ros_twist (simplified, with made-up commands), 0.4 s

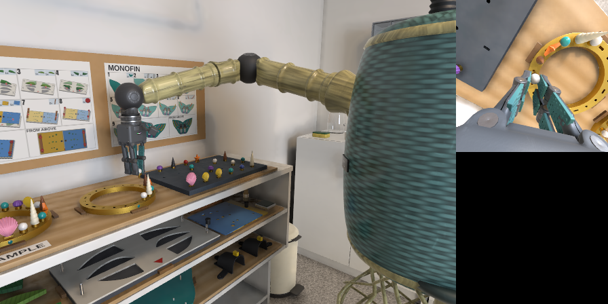R 814 -182 906, 0 0 -100, 21 98 0, 16. Base. Camera 332 661 1162, 19 -96 -21, -98 -20 0

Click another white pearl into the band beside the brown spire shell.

twist: {linear: {x: 0.000, y: -0.001, z: -0.028}, angular: {x: 0.00, y: 0.00, z: 0.00}}
gripper: {position: 0.000}
cmd_vel: {linear: {x: 0.000, y: 0.000}, angular: {z: 0.000}}
